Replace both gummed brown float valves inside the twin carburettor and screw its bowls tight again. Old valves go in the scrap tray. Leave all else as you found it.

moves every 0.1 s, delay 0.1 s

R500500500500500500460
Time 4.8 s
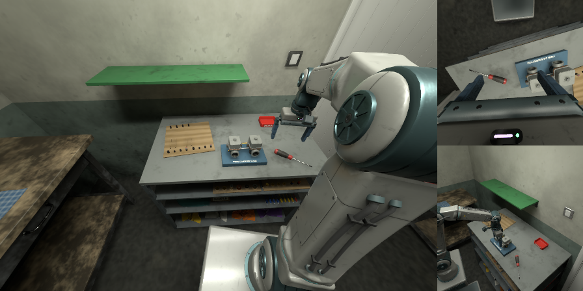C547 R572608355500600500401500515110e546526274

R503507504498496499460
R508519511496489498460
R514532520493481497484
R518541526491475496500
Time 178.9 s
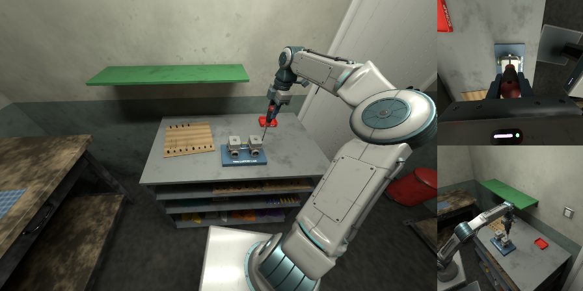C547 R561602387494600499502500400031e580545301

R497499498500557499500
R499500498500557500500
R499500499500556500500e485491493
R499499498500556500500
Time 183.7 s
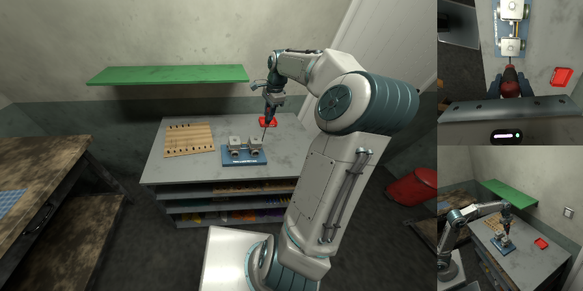C547 R558603386506600501473501596031e558536299

R502502498500443500500
R502502498500443500500e514501495
R502502499500443500500
R502502501499442500500
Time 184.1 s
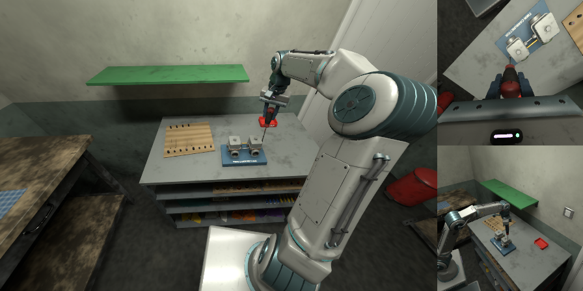C547 R559603385502600505406500534031e563535295

R502502501499442500500
R504502500500443501500
R503502500500443501500e521508502
R502502501500442500500
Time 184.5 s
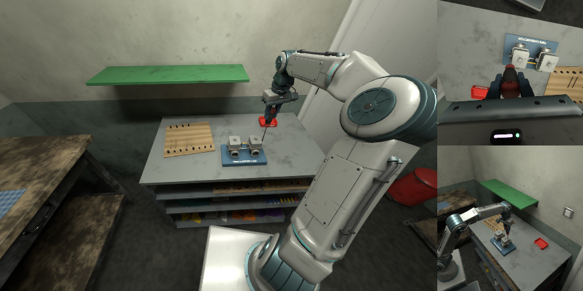C547 R560603386498600505408500462031e568537295

R502502503499442500500
R501502502499443500500
R502502501500443501500e521515510
R502502501500442501500
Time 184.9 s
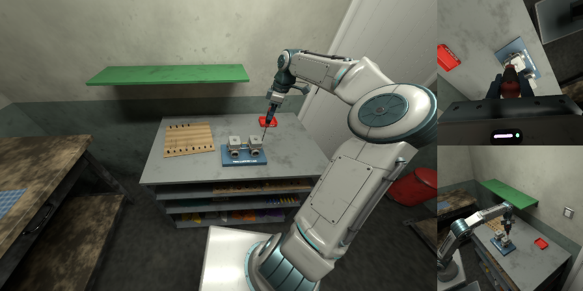C547 R561603386495600501478500402031e578543299

R502502503499442501500
R500502502499443500500
R499502501500443500500e514517513
R499502500500443500500
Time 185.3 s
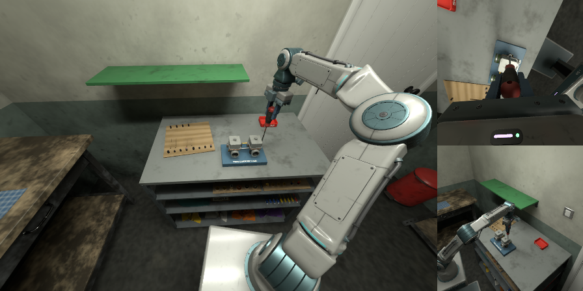C547 R561603387495600497550500413031e583548303

R499502501499443500500
R499502501499442500500
R499502500499442500500e510516512
R499502500499447500500
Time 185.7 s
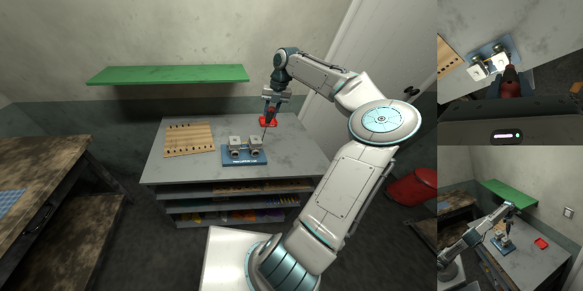C547 R560603388499600494598500481031e587554307

R500498500
R501494500499500500500
R502494498500528500500
R502497499500547500500
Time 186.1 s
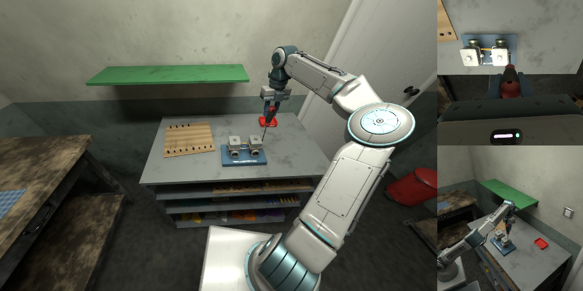C547 R559602388500600494600500508031e589557310

R502499499500555500500
R502499500500556500500e493489491
R502499498500557500500
R502499498500557500500
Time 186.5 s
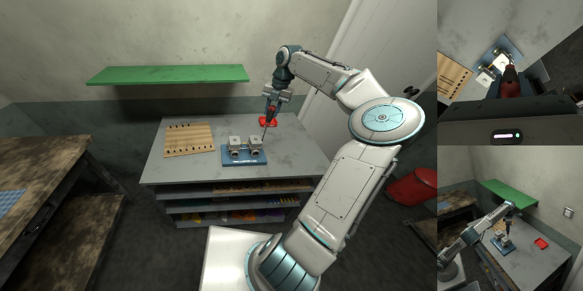C547 R560601388496600495575500434031e586552306

R500499498500557499500
R499500498500556499500
R500500498500556500500e488487490
R500499498500557500500
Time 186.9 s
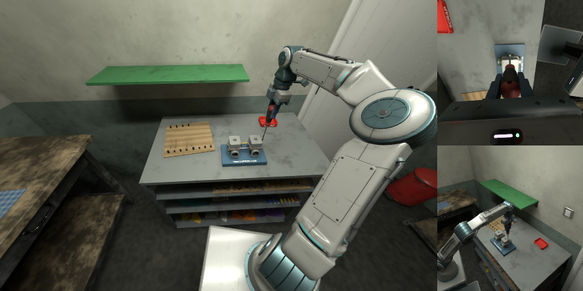C547 R561601387495600500501500400031e580545300

R499499498500557500500
R497499498500556500500
R498499499500556500500
R499500499500557500500
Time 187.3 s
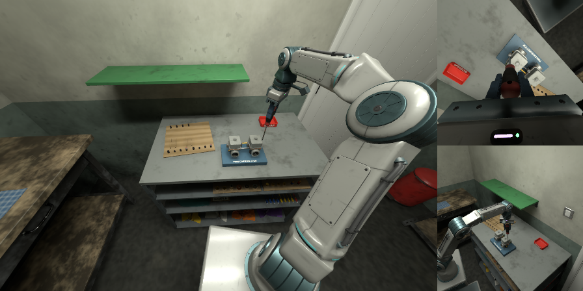C547 R560601386496600504426500433031e573539296

R498500500500557500500e485493496
R497499499500557500500
R498500500500557500500
R498500501500557500500
